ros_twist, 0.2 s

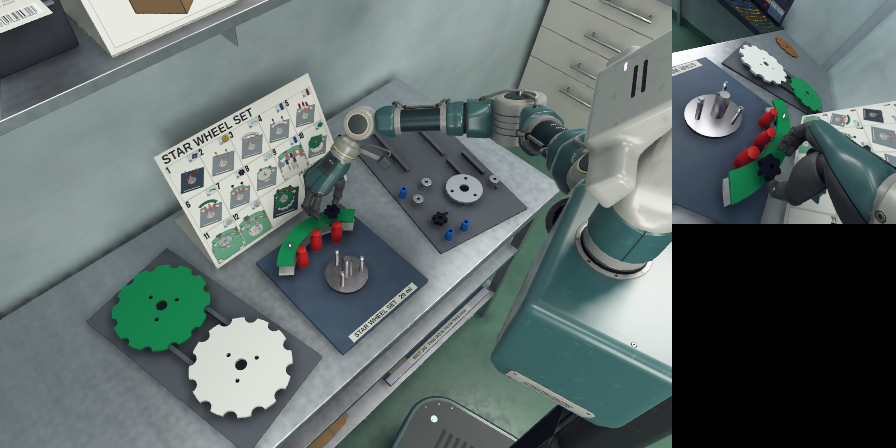R 563 -203 864, 3 4 -100, 31 95 5, 43, tips 15 17 125, 24 76 126, 6 75 126, -10 40 66, -22 39 59. Base. Camera 147 420 1812, 31 -51 -80, -85 -53 1

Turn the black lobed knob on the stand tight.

twist: {linear: {x: -0.023, y: -0.021, z: -0.004}, angular: {x: -0.09, y: 0.03, z: 0.28}}
gripper: {position: 0.041}
thumb: {thumb_x: -0.016, thumb_y: 0.006, thumb_z: -0.001}
index: {index_x: 0.000, index_y: 0.000, index_z: 0.000}
middle: {middle_x: 0.000, middle_y: 0.000, middle_z: 0.000}
ring: {ring_x: 0.000, ring_y: 0.000, ring_z: 0.000}
little: {little_x: 0.000, little_y: 0.000, little_z: 0.000}
cmd_vel: {linear: {x: -0.002, y: 0.000}, angular: {z: 0.00}}
